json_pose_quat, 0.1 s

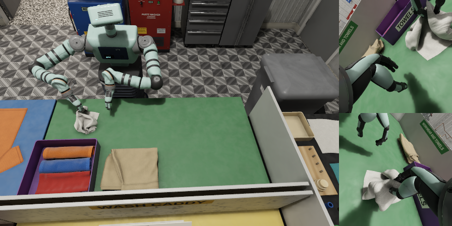R 518 -182 891, -1 -1 -100, 71 70 -1, 1, tips 12 35 103, 18 47 104, 3 49 104. L 474 -5 876, -1 0 -100, -100 3 1, 44, tips 13 -11 105, 18 -68 105, 3 -68 106. Base. Camera 1296 312 1953, -58 5 -81, 2 100 5
{"right": {"position": [0.518, -0.182, 0.891], "rotation": [0.001, -0.386, -0.923, 0.005], "gripper": 0.001, "thumb": [0.012, 0.035, 0.103], "index": [0.018, 0.047, 0.104], "middle": [0.003, 0.049, 0.104]}, "left": {"position": [0.474, -0.005, 0.876], "rotation": [0.001, 0.695, -0.719, -0.004], "gripper": 0.044, "thumb": [0.013, -0.011, 0.105], "index": [0.018, -0.068, 0.105], "middle": [0.003, -0.068, 0.106]}, "base": [0.000, 0.000, 0.000]}

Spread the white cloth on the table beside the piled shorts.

{"right": {"position": [0.516, -0.185, 0.891], "rotation": [0.002, -0.406, -0.914, -0.002], "gripper": 0.000, "thumb": [0.014, 0.040, 0.101], "index": [0.017, 0.044, 0.103], "middle": [0.004, 0.047, 0.103]}, "left": {"position": [0.477, -0.012, 0.875], "rotation": [0.001, 0.695, -0.719, -0.002]}}
